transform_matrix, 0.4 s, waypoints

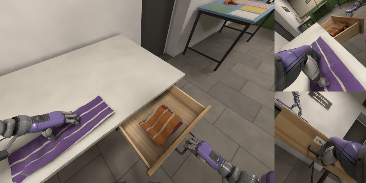R 282 -251 688, 47 40 -79, 60 51 62, 0, tips 16 44 122, 24 52 124, 4 50 122, -13 52 122. L 321 306 815, -1 -2 -100, -68 73 -1, 81, tips 15 2 124, 21 -94 126, 4 -93 125, -12 -94 122. Base. Head 0 52. Camera 170 -1 1279, 62 0 -79, 0 -100 0
right matrix: -0.646 0.600 0.472 0.282 0.763 0.507 0.400 -0.251 0.001 0.619 -0.785 0.688; gripper: 0.000; thumb: 0.016 0.044 0.122; index: 0.024 0.052 0.124; middle: 0.004 0.050 0.122; ring: -0.013 0.052 0.122
left matrix: -0.735 -0.678 -0.006 0.321 -0.678 0.735 -0.025 0.306 0.021 -0.014 -1.000 0.815; gripper: 0.081; thumb: 0.015 0.002 0.124; index: 0.021 -0.094 0.126; middle: 0.004 -0.093 0.125; ring: -0.012 -0.094 0.122
base: 0.000 0.000 0.000
head: 0.000 0.907

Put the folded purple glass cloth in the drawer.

right matrix: -0.644 0.602 0.472 0.280 0.765 0.508 0.397 -0.254 -0.001 0.616 -0.787 0.692; thumb: 0.020 0.073 0.106; index: 0.020 0.038 0.117; middle: 0.004 0.047 0.120; ring: -0.012 0.047 0.120
left matrix: -0.735 -0.678 -0.010 0.320 -0.678 0.735 -0.026 0.307 0.026 -0.012 -1.000 0.810; gripper: 0.057; thumb: 0.015 -0.016 0.125; index: 0.021 -0.085 0.126; middle: 0.004 -0.087 0.125; ring: -0.012 -0.087 0.122
head: 0.000 0.909
